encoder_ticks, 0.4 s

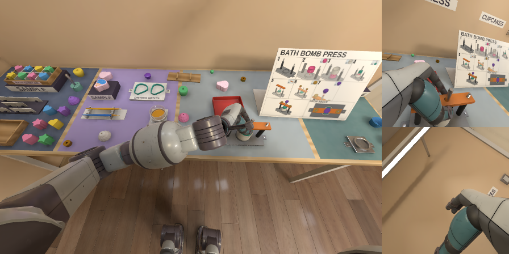R joints 40 51 45 133 73 -62 91, 528 -435 654, 63 78 5, 76 -62 20, 119, tips 21 -14 152, 30 130 154, 6 130 155. L joints 57 23 -65 130 7 -72 98, 513 -198 104, 4 -71 -70, -100 -4 -2, 18, tips 22 -32 153, 23 -85 155, 9 -55 79. Torso joints 466. Base. Head 4 59. Camera 191 5 590, 52 4 -85, 8 -100 0
2499,2631,2556,3564,2876,1343,3087,119,21,-14,152,30,130,154,6,130,155,2691,2315,1304,3529,2128,1229,3168,18,22,-32,153,23,-85,155,9,-55,79,466,0,0,2048,2099,2715

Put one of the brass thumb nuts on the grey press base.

2500,2632,2556,3563,2876,1343,3087,119,21,-14,152,30,130,154,6,130,155,2710,2309,1310,3545,2146,1200,3169,32,21,-22,153,21,-94,155,9,-54,91,466,0,0,2048,2099,2715
